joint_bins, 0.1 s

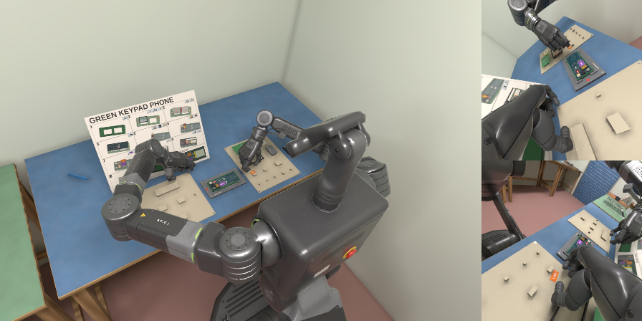R joints 53 31 -50 79 92 -93 -64, 441 -138 17, -16 -4 -99, -25 97 0, 15, tips 17 26 106, 17 68 108, 6 43 74, -10 40 66, -22 39 59. L joints 79 38 -89 73 114 -58 -61, 533 144 32, 0 0 -100, -9 100 0, 29, tips 16 -16 107, 16 -78 108, 6 -44 74, -10 -40 66, -22 -39 60. Torso joints 294. Base. Camera -212 437 1015, 53 -41 -74, -54 -84 9

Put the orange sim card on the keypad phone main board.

124 129 128 130 127 130 127 41 128 128 128 128 128 128 128 128 128 128 128 128 128 128 128 128 128 128 128 128 128 128 79 128 128 128 128 128 128 128 128 128 128 128 128 128 128 128 128 128 128 128
